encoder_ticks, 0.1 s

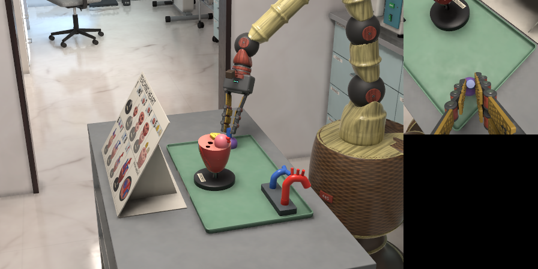R joints 30 9 -3 126 -141 -37 -84, 529 -161 73, 42 20 -89, 42 -91 0, 17. Torso joints 22. Base. Camera 1688 1173 870, -56 -71 -42, -79 62 -1
2384,2156,2019,3481,447,1629,1092,17,22,0,0,2048

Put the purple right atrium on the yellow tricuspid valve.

2384,2121,2011,3490,492,1632,1104,9,22,0,0,2048
